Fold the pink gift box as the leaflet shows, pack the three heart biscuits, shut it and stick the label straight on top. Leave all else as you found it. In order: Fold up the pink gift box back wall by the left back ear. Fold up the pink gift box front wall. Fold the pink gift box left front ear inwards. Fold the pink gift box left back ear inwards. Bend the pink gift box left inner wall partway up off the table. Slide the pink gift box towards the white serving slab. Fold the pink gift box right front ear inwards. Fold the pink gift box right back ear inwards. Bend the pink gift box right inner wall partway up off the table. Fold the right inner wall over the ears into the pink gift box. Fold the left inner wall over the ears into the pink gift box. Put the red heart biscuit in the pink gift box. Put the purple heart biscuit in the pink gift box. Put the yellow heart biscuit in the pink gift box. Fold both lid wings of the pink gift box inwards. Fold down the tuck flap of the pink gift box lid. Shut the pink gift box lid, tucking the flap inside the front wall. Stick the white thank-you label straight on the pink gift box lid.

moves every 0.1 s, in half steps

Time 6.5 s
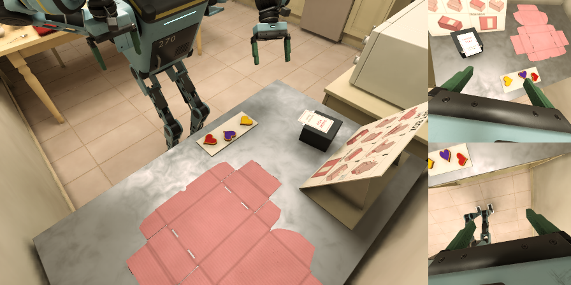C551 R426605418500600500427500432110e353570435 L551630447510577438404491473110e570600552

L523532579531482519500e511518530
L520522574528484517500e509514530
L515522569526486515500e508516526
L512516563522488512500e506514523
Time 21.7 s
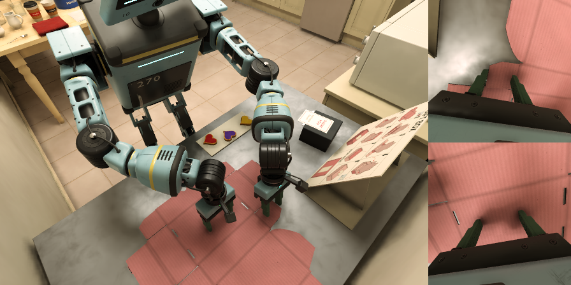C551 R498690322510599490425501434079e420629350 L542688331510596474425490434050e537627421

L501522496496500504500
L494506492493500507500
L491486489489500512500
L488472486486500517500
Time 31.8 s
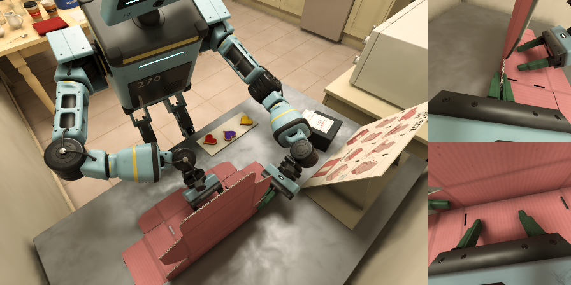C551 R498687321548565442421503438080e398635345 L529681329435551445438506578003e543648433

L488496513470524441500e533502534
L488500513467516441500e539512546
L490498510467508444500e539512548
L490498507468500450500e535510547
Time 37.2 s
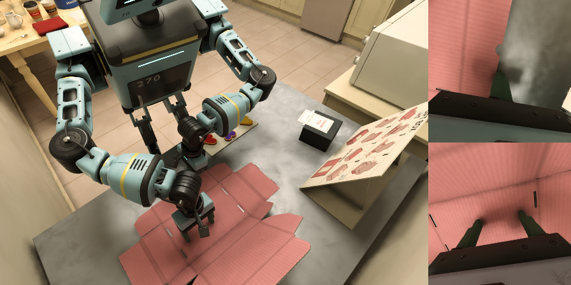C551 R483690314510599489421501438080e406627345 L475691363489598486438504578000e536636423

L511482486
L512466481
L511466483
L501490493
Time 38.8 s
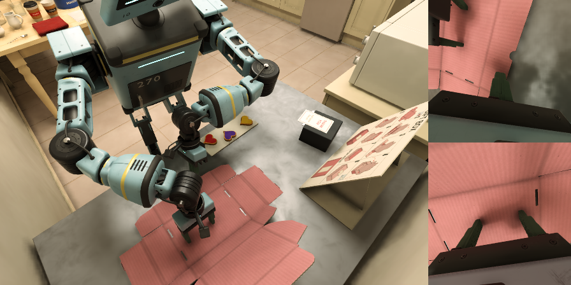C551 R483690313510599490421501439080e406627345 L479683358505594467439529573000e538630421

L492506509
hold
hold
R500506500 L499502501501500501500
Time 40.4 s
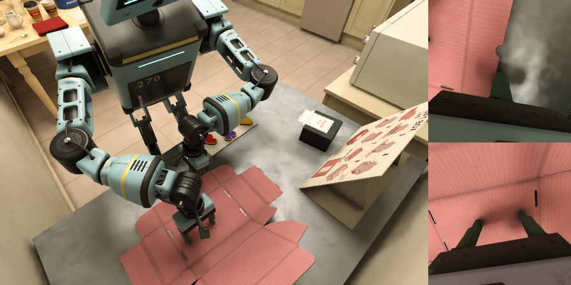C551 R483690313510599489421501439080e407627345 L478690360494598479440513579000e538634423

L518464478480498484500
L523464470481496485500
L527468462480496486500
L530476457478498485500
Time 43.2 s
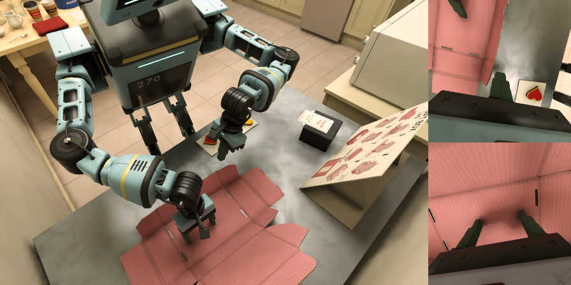C551 R484690312511599488421501439080e407627345 L504670369475596485440497580000e558628440

L563548535513504521500e531526554
L549564527510502515500
L532566516507502510500
L519556507503500506500
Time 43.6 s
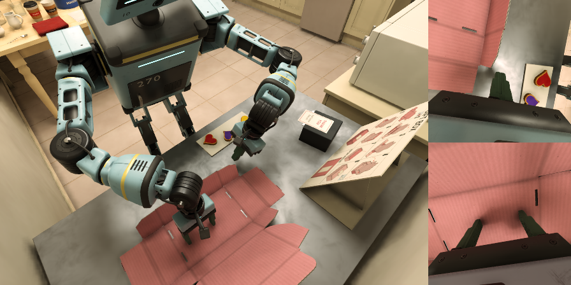C551 R484690312511599488421501439080e407627345 L515682376464593493443484581000e563635450

L507534501503500503500
hold
L500502497
hold
hold
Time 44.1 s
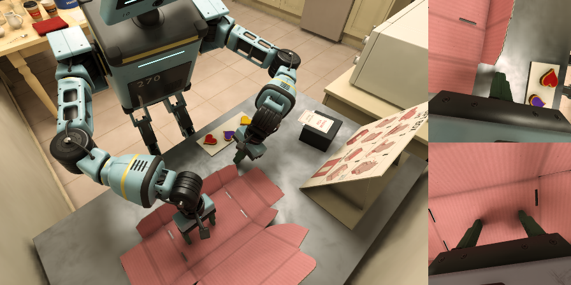C551 R484690312511599488421501439080e407627345 L515686376462592494444482581000e563637451

hold
L500500497
hold
L500500497
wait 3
L507502493500502500500
L510502487500504500500
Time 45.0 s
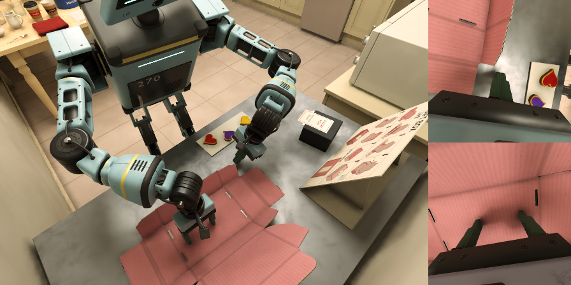C551 R484690312511599488421501439080e407627345 L516686376463593494444483581000e563637450

L494504475
L478504462
L486494451
L504484443
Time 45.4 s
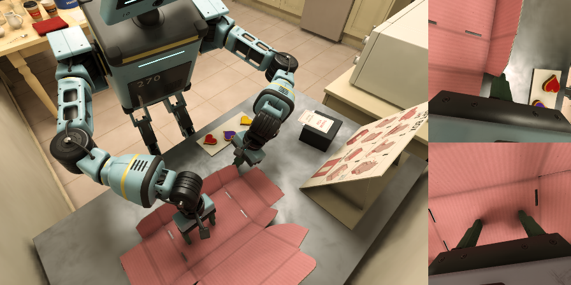C551 R484690312511599488421501439080e407627345 L515685369463593495445482581000e559636444

L498482429
L485484420
R499528504 L475486424e447478436
L464496433e443480441
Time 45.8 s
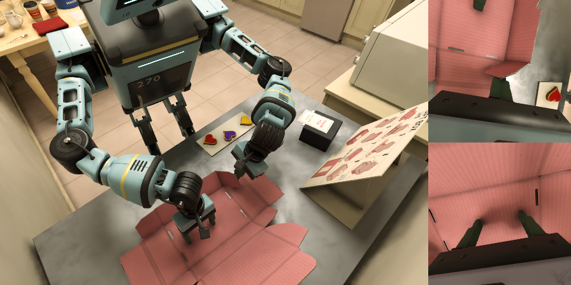C551 R484690312511599488421501439079e407627345 L512681353462592495445482582000e549632431

L455502443501500496500
L446508455503500494500
L446516473504500493500
L454516487504500493500
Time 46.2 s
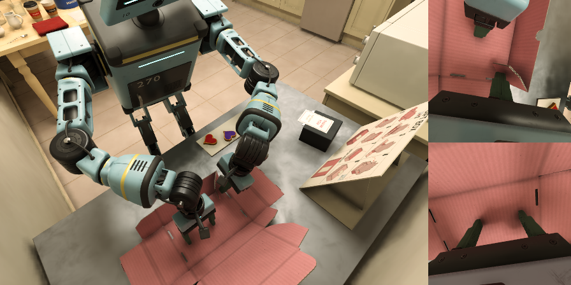C551 R484690312511599488421501439079e407627345 L501682344466594497445482581000e536630420

L499500499501500499500
L544478506496500504500
L556460523
L539448537
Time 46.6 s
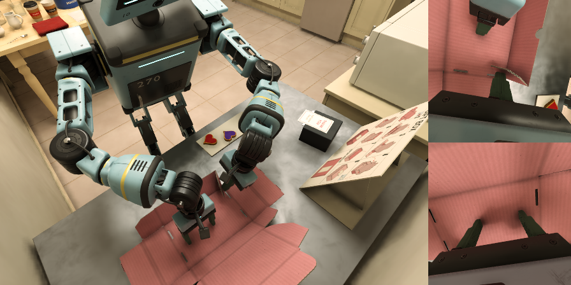C551 R484690312511599488421501439079e407627345 L506678346465594496445483582000e540629423

L515436542e550470534
L507434534499500499500
L541468500487496488500
L581508464474494478500
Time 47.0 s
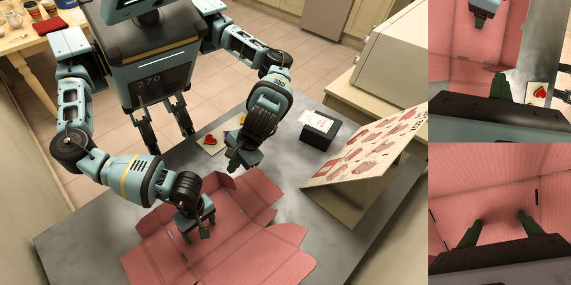C551 R484690312511599488421501439079e407627345 L511666352470595491443490582000e550623430

L603528446467494471500
L609528443462492470500
L607528445462492470500e523506525
L603532443467494471500e513508515
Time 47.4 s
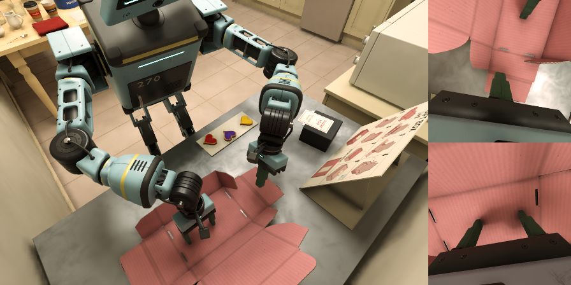C551 R484690312511599488421501439079e407627345 L534671341492593464441524577000e555625435

L585542445474494478500
L562554452483496486500
L541560456491498492500
L526556461
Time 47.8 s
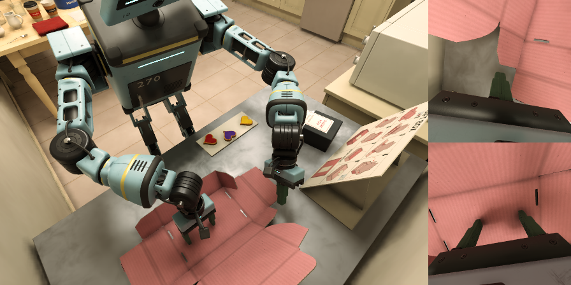C551 R484690312511599488421501439079e407627345 L549681331504588452442541571000e552630433

L495538470
L471518478
L476506485
L493504493
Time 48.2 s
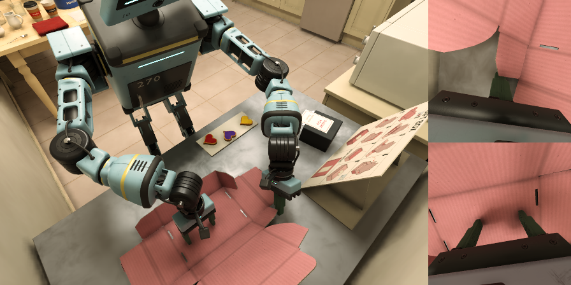C551 R484690312511599488421501439079e407627345 L547686327504588452442542570000e547632429

hold
hold
L478486506
L458472515
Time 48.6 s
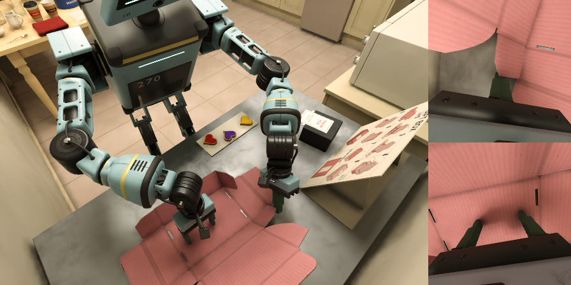C551 R484690312511599488421501439079e407627345 L544684328505587452442542570000e548632430

L435468510e510480504
L424474499
L422482489
L426494482
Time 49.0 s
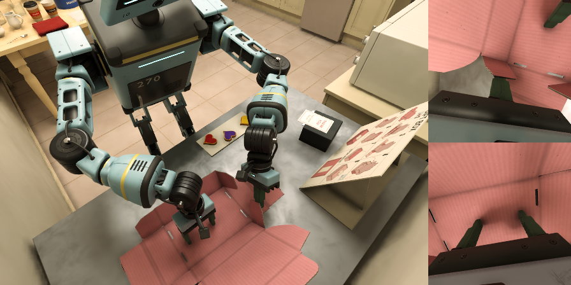C551 R484690312511599488421501439079e407627345 L528678328504587452443542570000e548628429

L433502472497502506500
L440510462495502509500
L454520459499500504500
L469520460503500497500
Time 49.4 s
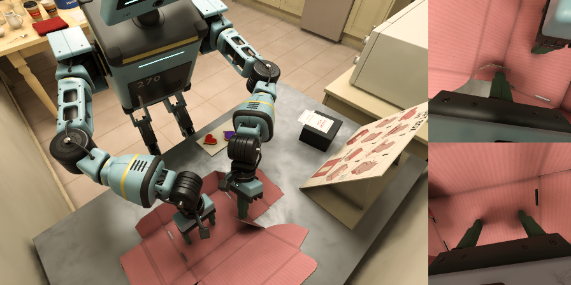C551 R484690312511599488421501439079e407627345 L517681320501587450442541570000e538630422

L480490478
L489456503500498500500
L505446530502484504500e534468516
L518456548505468510500e546474527
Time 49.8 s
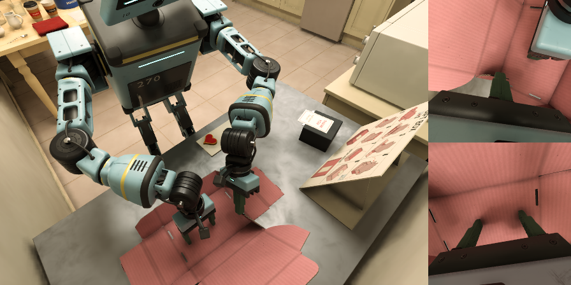C551 R484690312511599488421501439079e407627345 L516672323505587452436540565000e538626421

L531484560506454517500e549492533
L541510564506444520500e549508538
L546522565508440521500e545514540
L544524567509442520500
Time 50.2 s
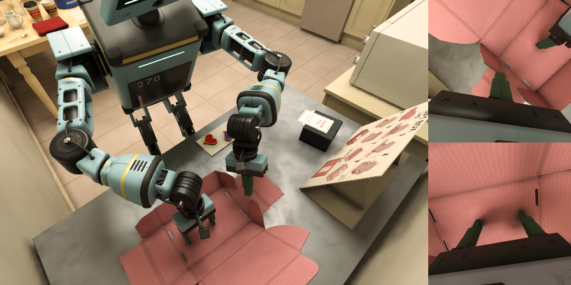C551 R484690312511599488421501439079e407627345 L524673338510590459409526534000e548626429

L544522567509442520500
L544524567508440521500
L544522567508440521500
L541522567509440520500
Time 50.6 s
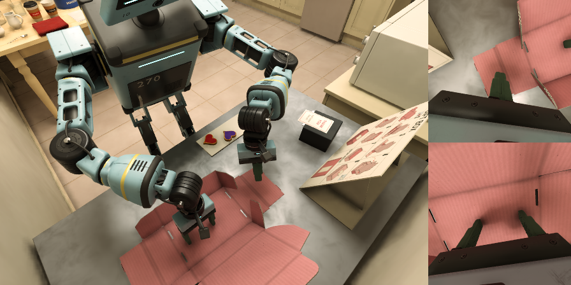C551 R484690312511599488421501439079e407627345 L533677354513594469401510491000e556631439

L540522565509440520500e531512546
L540522565506442520500
L538528564508444518500
L534532554506450517500
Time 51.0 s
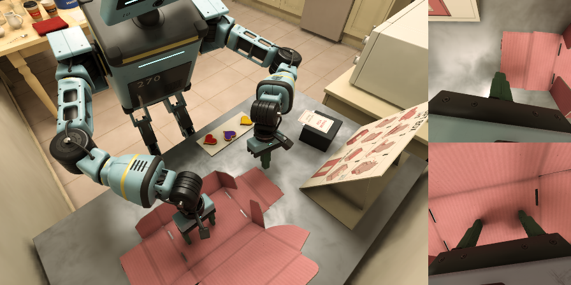C551 R484690312511599488421501439079e407627345 L541682368510597479414498449000e563634449

L521536531505470510500
L507540510502490504500
L501540499
L501536499
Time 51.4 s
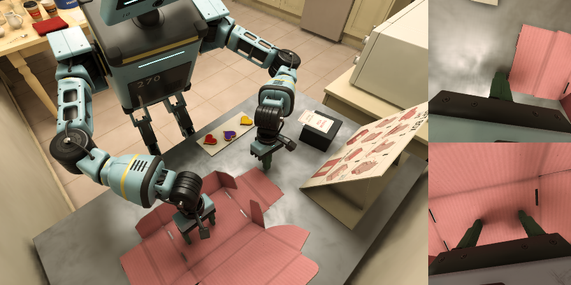C551 R484690312511599488421501439079e407627345 L543690371509598481419496442000e564639454

L500522497
hold
hold
L494504494
R499530504 L486500492
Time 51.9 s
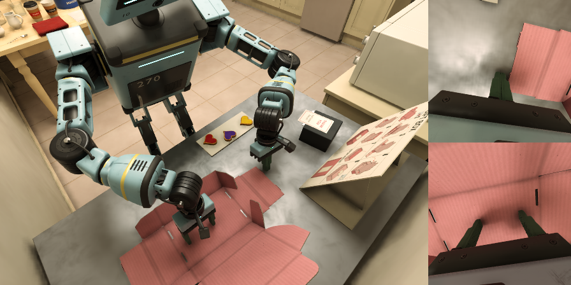C551 R484690312511599488421501439079e407627345 L543691371509598481419496442000e563640453

L480500486501500501500
L481500485
hold
L488498489
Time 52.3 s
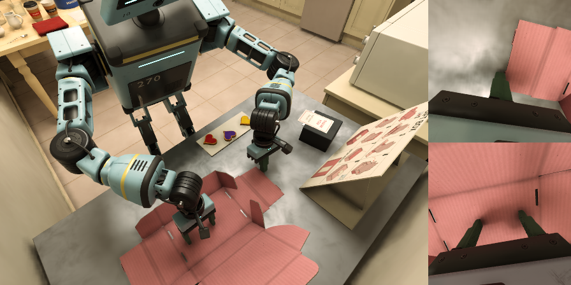C551 R484690312511599488421501439079e407627345 L541691370510598482419497441000e562640451

L488488489e500488492
L487474488
L478454482496502504500
L474448478
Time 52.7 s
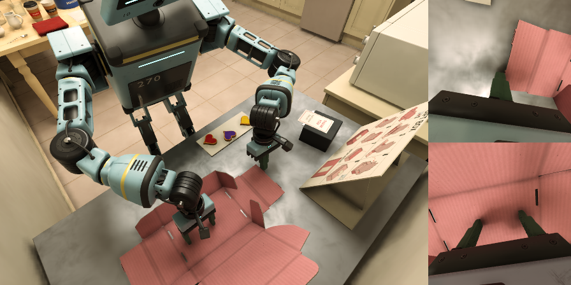C551 R484690312511599488421501439080e407627345 L540685369510598482419498441000e562637450

L490484490
L513530507499502501500
L526548513500500500500
L517542508
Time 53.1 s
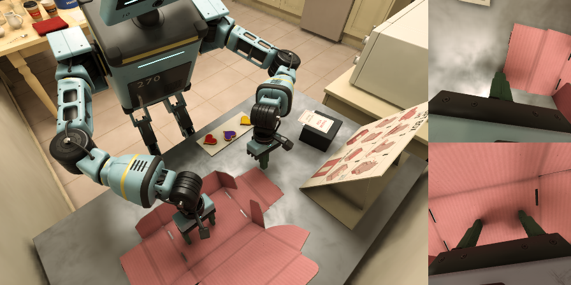C551 R484690312511599488421501439079e407627345 L541688370509598481419496442000e563638451

L507526501
hold
hold
L501504499
L501506496501498499500
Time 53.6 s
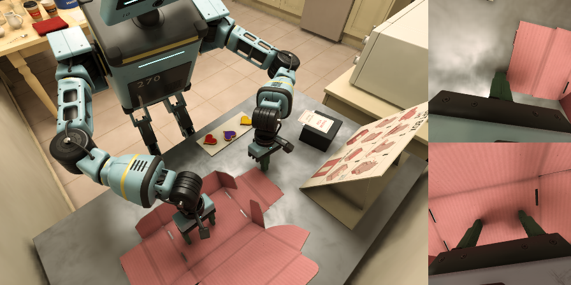C551 R484690312511599488421501439079e407627345 L541691371509598481419496442000e563639452

L496506493
L488502489500500500500
L488490489497500506500
L485476486492502512500
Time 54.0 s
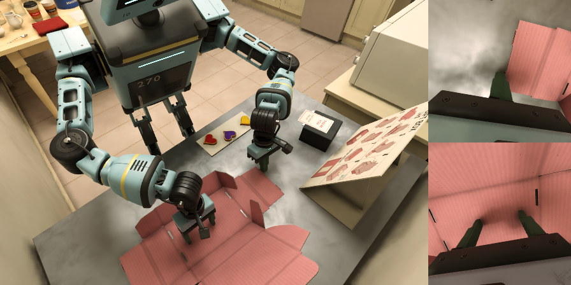C551 R484690312511599488421501439079e407627345 L541690370509598481420496441000e562640451

L478462482485504519500e512490514
L473454477482504525500
L464454471484504523500
L465462473486504517500
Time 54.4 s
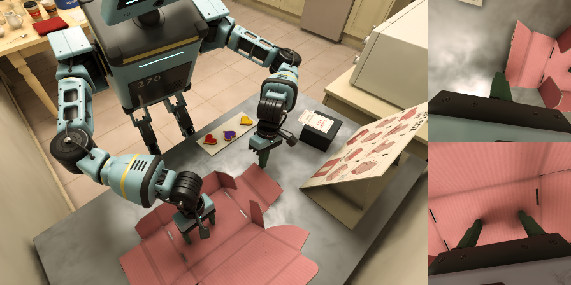C551 R484690312511599488421501439080e407627345 L537681367495596471420479443000e565638454

L496490493499502501500
L530522518511498486500
L537544524515496478500
L532552519515498478500
